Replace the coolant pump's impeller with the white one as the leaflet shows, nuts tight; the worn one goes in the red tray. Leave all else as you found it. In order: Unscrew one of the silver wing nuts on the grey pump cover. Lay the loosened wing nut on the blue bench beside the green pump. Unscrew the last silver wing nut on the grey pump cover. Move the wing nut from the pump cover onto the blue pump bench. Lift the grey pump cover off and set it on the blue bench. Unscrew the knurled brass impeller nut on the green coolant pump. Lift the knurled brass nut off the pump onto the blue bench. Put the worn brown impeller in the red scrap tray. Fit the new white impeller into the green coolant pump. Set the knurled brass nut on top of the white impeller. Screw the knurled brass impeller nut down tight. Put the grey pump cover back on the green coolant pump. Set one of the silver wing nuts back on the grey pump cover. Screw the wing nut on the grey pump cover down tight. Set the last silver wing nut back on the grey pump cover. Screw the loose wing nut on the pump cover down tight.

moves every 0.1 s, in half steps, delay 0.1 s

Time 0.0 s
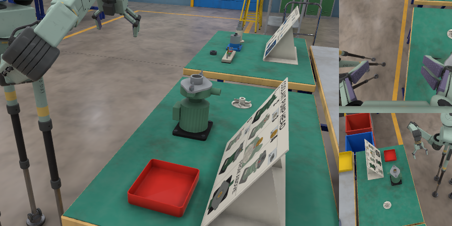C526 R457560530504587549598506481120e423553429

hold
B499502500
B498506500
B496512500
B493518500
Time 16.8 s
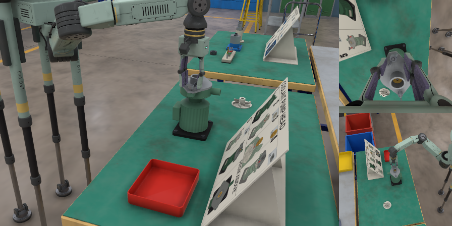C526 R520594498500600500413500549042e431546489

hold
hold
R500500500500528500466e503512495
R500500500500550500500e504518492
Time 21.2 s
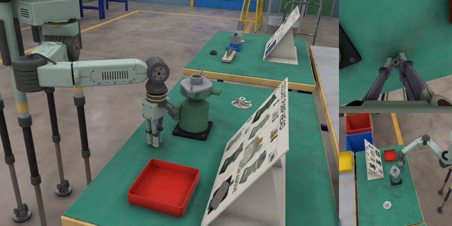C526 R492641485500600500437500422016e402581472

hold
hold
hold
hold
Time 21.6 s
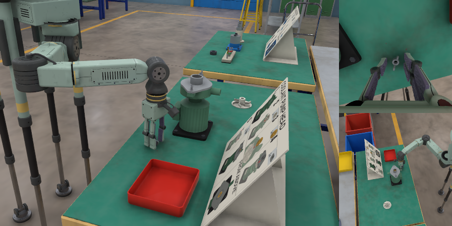C526 R492641485500600500437500422043e402581472

hold
R500480500
R500456500499500498500
R501424502494490489500
R504402502486478480500e471464503
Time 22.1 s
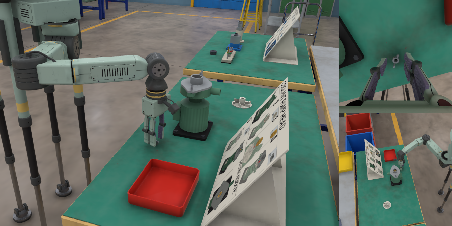C526 R492637485500600500437500422043e402578472

R505400503480466473500
R508406504473456468500
R511414507466452466500
R513420510463454468500
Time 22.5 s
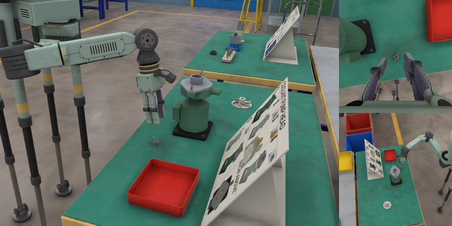C526 R493616486520597488457498410043e394571473

R516416513460454471500
R520410517458452475500
R529404528459446485500
R538398539459442495500
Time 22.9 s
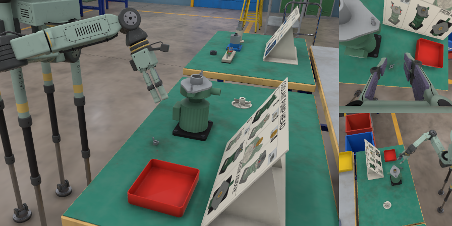C526 R496598489546584473487476404043e385567475

R549402553464438507500
R555416563470440517500
R560442569479444531500
R563462575483446542500e638460526
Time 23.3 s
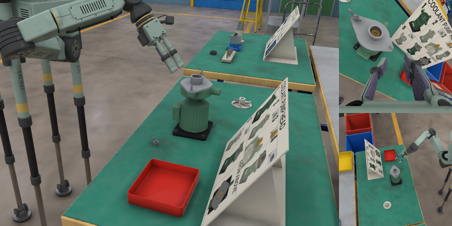C526 R506578499555579474529453417043e394556477

R557486572491450549500e649486529
R555502569498450551500e643490540
R550516563501454548500e627490550
R548526561504454546500e617494556
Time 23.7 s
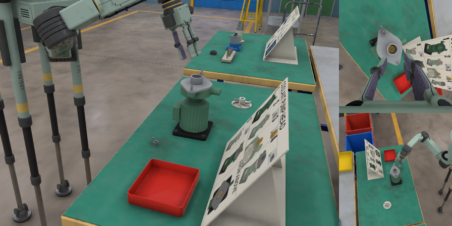C526 R519574514533593487572466439043e424550484

R548546561507456543500e608504558
R546558555509462536500e593518553
R530562540506476523500
R517558520503490510500
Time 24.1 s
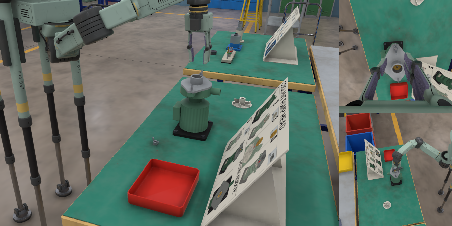C526 R529582527505600498593495465043e447551495

R504548505501498502500
R501540502
R500528500
R500518500500500500466
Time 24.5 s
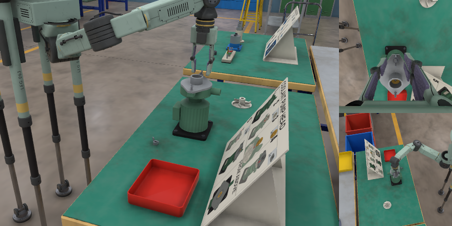C526 R531593529500600500595500469043e451556496

hold
hold
hold
hold
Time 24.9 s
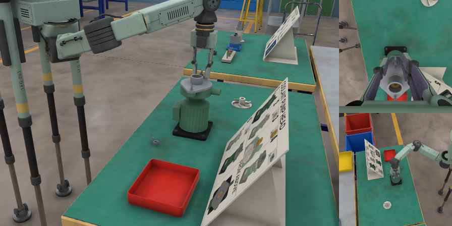C526 R531595530500600500595500469029e451557495

hold
hold
hold
hold
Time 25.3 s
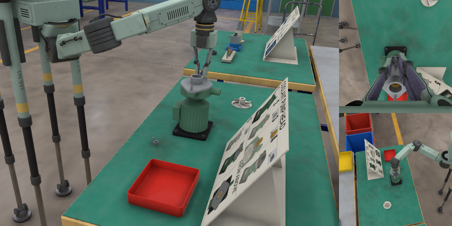C526 R531595530500600500595500469015e451557495

hold
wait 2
R500500500500478500500
R500500500500450500500
R500500500500420500500
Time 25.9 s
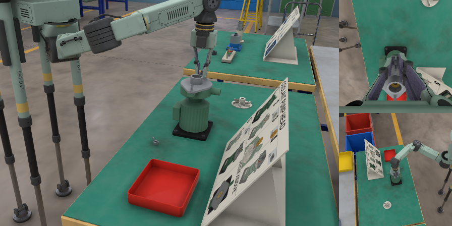C526 R531595529500600500597500474015e451557495

R500500500500400500500e499502498
R500500500500390500500e496492501
R501500502500390500500
R501500502500388500500
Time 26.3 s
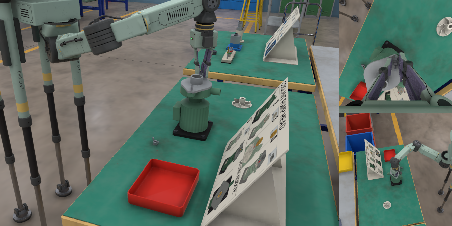C526 R531595529500600500592500539014e451558495

R501500502500388500500e499502498
R501500502500390500500e498490501
R501500502500396500528
R501500502500432500500
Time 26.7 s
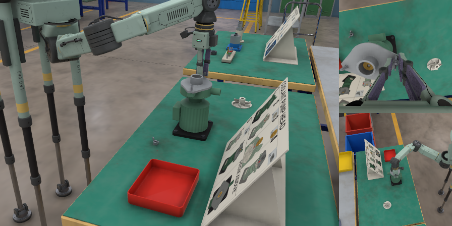C526 R531595529500600499535501594014e451558495

hold
hold
hold
hold
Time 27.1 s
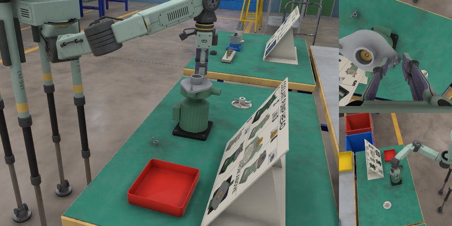C526 R531595530500600499505501600038e451559495

hold
hold
R519498510500506500500
R538498521500514500500
R540500532500518500500
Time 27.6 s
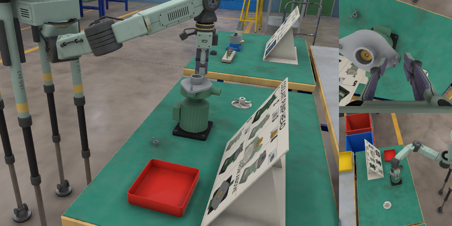C526 R532595530500600500507500600043e452559496

R526502538500518500500
R506500542502518499500
R490498542502518499500
R472498531500518500500
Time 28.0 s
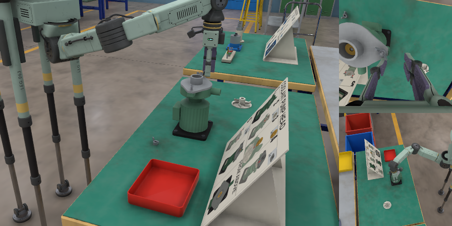C526 R538595537500600500520500598043e458558502

R462498516500518500500
R457500499500518500500
R463500481500518500500
R476500465501518502500
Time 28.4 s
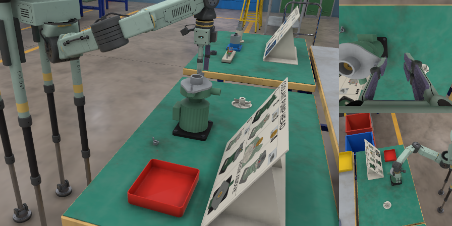C526 R531595541500600499533500594042e455557499

R491500458501518502500
R510500455500518500500
R527500457500518500500
R541500471500518500500
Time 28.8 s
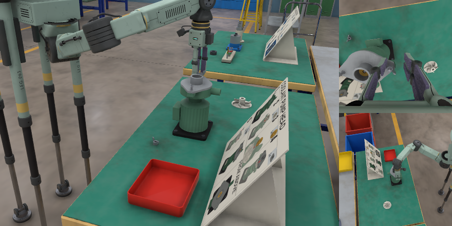C526 R528595534500600500545500589043e450557495

R548500486500518500500
R546500506500518500500
R541500521499518498500
R527500535499518498500
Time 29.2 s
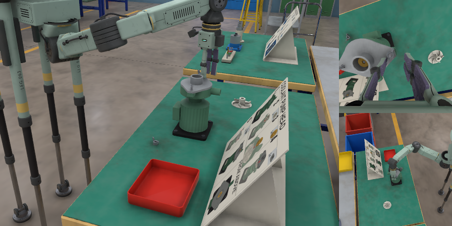C526 R537595530499600501557500582043e456557500

R509500542499518498500
R489500540499518498500
R476498533499518498500
R463498521502518499500
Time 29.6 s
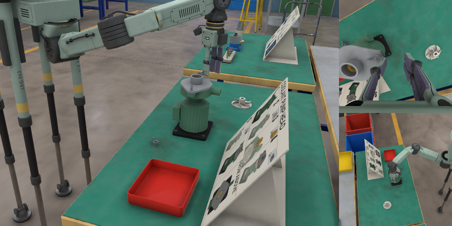C526 R540595537500600499567501574043e459556504

R457498502500518500500
R461500481501518502500
R473500468501518502500
R487500456501518502500
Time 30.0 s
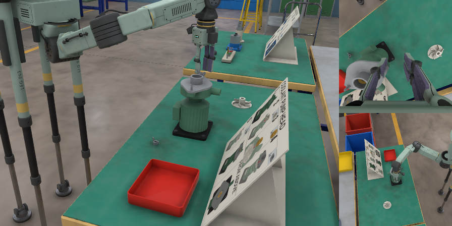C526 R532594539501600499576500565042e454554499

R503500451500518500500
R523500452500518500500
R537500464500518500500
R544500484500516500500
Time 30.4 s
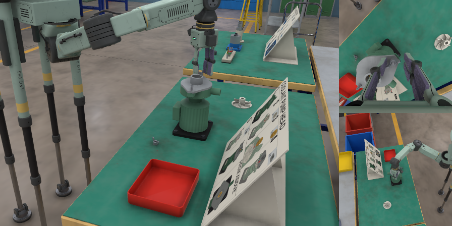C526 R533594529500600500584500554043e451555496

R545500501498516501500
R537500519497518500500
R528500531499518498500
R509500539500518497500
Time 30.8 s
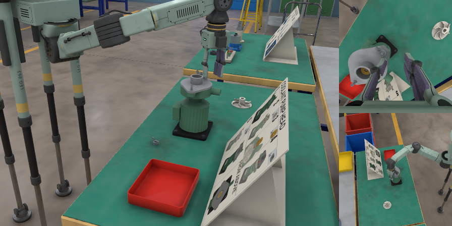C526 R541594528499600500591501543043e458555502

R492500540500518500500
R475498536500518500500
R465498524500518500500
R459500503500518500500
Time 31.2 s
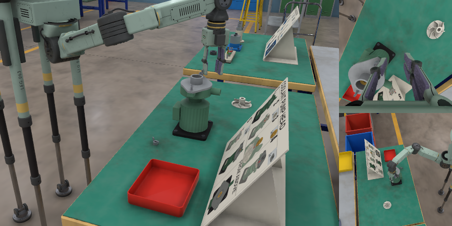C526 R541594536500600500595500530042e459554504

R460500484500518500500
R469500466500518500500
R481498456503518500500
R500498450501518502500
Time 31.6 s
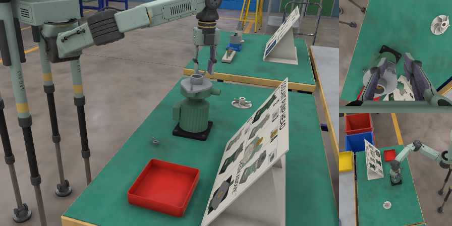C526 R533594534501600499598500518043e452552498

R516500450501518502500
R529500463498518501500
R538500476500518500500
R541500500499518498500
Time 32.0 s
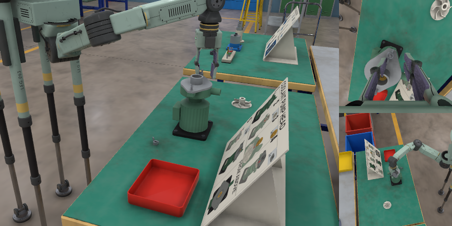C526 R535594524500600500600500504043e451553498

R540500514499518498500
R528500531499516498500
R512500539500516500500
R495500544500518500500
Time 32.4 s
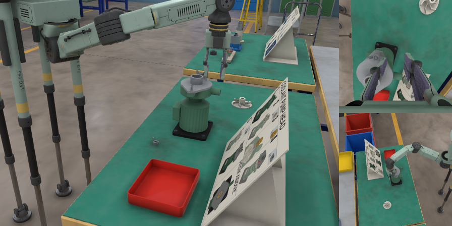C526 R543594526500600500600500491043e457553503

R479500538500518500500
R467498522500518500500
R457500505500518500500
R457500486500518500500e459484472
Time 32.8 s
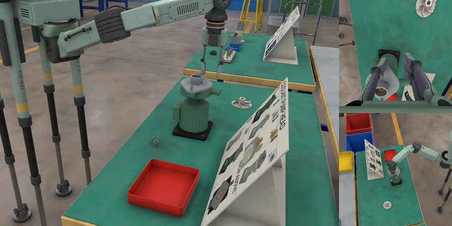C526 R539594534500600500598500478042e456551503

R463498468500518500500
R476498455501518502500
R489500455501520502500
R494500487500526500500
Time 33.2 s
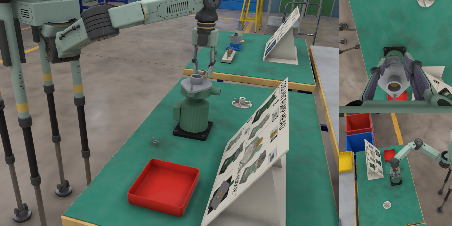C526 R532594529500600500594500465043e448549498

R495500522500530500500
R496500527500522500500
R499500511
hold
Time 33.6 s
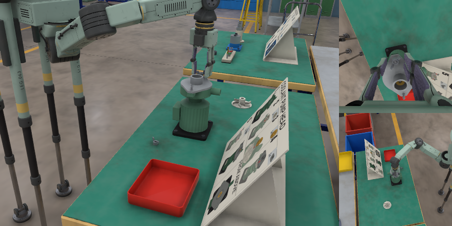C526 R531594529500600500586500449043e447548497

hold
R501500502500526500466
R500500500500548500500e506510498
R500500500500538500500
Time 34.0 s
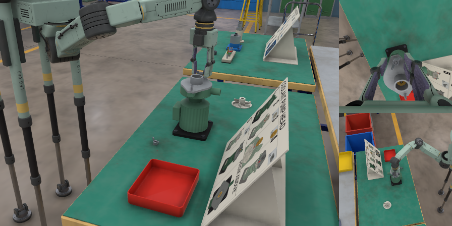C526 R531594530500600500582500442042e447547498

hold
R500500500500502500500
R500498500500496500500
R500498500500478500500
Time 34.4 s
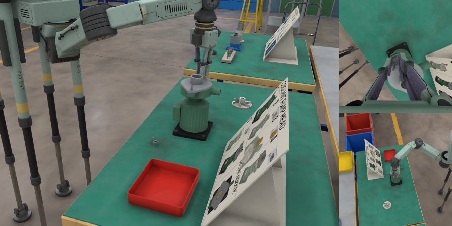C526 R531594529500600500571500429016e448549497

R500498500500452500500
R500496500500424500500
R500496500500404500500
R500496500500396500500
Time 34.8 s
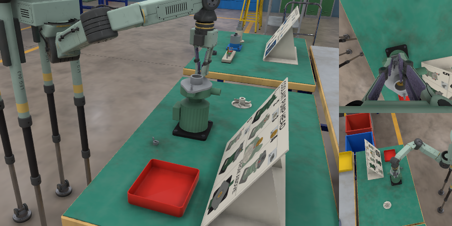C526 R531594529500600500590500456015e449551497

R500494500500390500500e507510499
R501494502500390500500
R500496500500400500500
R500500500500438500500
